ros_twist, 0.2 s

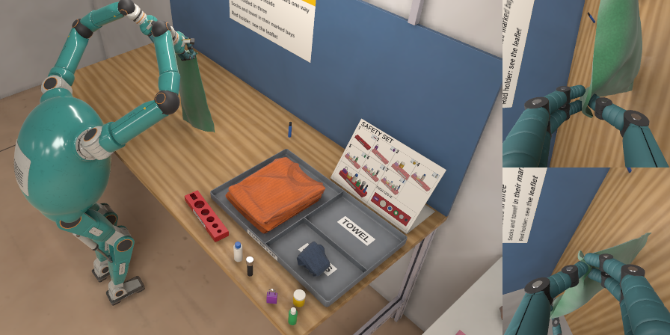R 582 -95 478, 64 23 -73, -52 -58 -63, 0, tips 0 -6 143, 12 5 144, -12 8 145. L 581 112 448, 59 -31 -74, -80 -20 -56, 0, tips 0 8 143, 12 -9 145, -12 -10 146. Base. Camera -298 -1716 1488, 44 59 -68, 80 -60 -1

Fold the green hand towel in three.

right_twist: {linear: {x: -0.014, y: -0.006, z: -0.003}, angular: {x: 0.29, y: 0.07, z: -0.40}}
right_gripper: {position: 0.000}
right_thumb: {thumb_x: 0.000, thumb_y: 0.000, thumb_z: 0.000}
right_index: {index_x: 0.000, index_y: 0.000, index_z: 0.000}
right_middle: {middle_x: 0.000, middle_y: 0.000, middle_z: 0.000}
left_twist: {linear: {x: -0.009, y: 0.003, z: 0.034}, angular: {x: 0.11, y: -0.08, z: 0.04}}
left_gripper: {position: 0.000}
left_thumb: {thumb_x: 0.000, thumb_y: 0.000, thumb_z: 0.000}
left_index: {index_x: 0.000, index_y: 0.000, index_z: 0.000}
left_middle: {middle_x: 0.000, middle_y: 0.000, middle_z: 0.000}
cmd_vel: {linear: {x: 0.000, y: 0.000}, angular: {z: 0.00}}
